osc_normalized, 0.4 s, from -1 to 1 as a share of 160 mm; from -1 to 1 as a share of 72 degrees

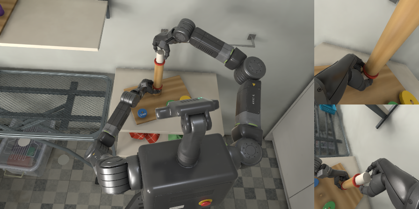R 601 -49 311, -1 -1 -100, 85 52 -1, 28, tips 15 17 124, 15 76 125, 6 43 74, -10 40 66, -21 39 59. L 601 -44 48, 6 -84 -55, -100 -8 0, 16, tips 15 -25 124, 15 -69 126, 7 -45 63, -10 -43 56, -22 -42 51. Base. Camera -281 202 1217, 55 -16 -82, -20 -98 6

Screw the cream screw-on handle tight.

[0.002, -0.006, 0.002, -0.001, 0.005, 0.592, 0.42, 0.000, 0.000, 0.000, 0.000, 0.000, 0.000, 0.000, 0.000, 0.000, 0.000, 0.000, 0.000, 0.000, 0.000, 0.000, 0.000, -0.002, 0.000, 0.000, 0.000, 0.000, 0.97, 0.000, 0.000, 0.000, 0.000, 0.000, 0.000, 0.000, 0.000, 0.000, 0.000, 0.000, 0.000, 0.000, 0.000, 0.000, 0.000, 0.000, 0.000]
